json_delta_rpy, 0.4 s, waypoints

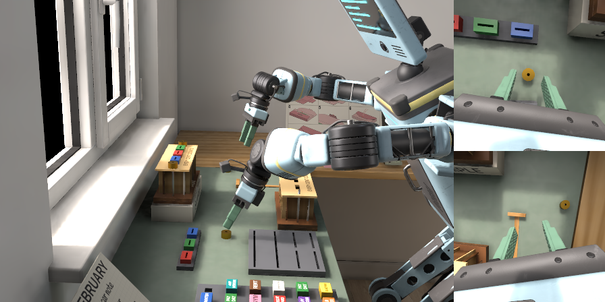R 585 -295 146, 31 10 -95, 30 -96 0, 48. L 616 176 52, 44 -6 -89, -14 -99 -1, 48. Base. Camera 572 1526 634, 4 -96 -28, -100 -5 2

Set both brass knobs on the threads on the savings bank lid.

{"right": {"position": {"x": 37.3, "y": -69.6, "z": -42.1}, "rotation": {"roll": 1.5, "pitch": -5.6, "yaw": -20.0}}, "left": {"position": {"x": -0.3, "y": 0.1, "z": -0.1}}, "base": {"forward": -0.1, "left": 0.1, "turn_left": 0.0}}
